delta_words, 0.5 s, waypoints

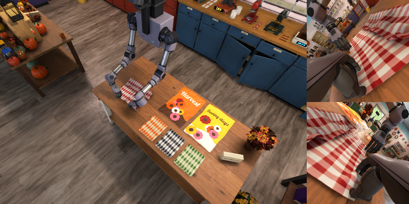R -380 1478 1090, -8 99 -14, 77 -3 -64, 45, tips 15 17 124, 23 77 125, 5 77 125, -13 77 122, -34 78 109. L -193 1478 929, -13 99 -10, 76 3 -65, 45, tips 15 -17 124, 23 -77 125, 5 -77 125, -13 -77 122, -35 -78 109. Base. Camera 1494, 0 83 56, 100 0 0

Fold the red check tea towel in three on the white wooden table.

R right 4 down 2 near 2 tipaway 0 close 10t500505500i500495500m500495500r500495500l501494500 L left 4 down 2 away 4 tipaway 0 close 10t499495500i500505500m500505500r500505500l501504500 B500500500
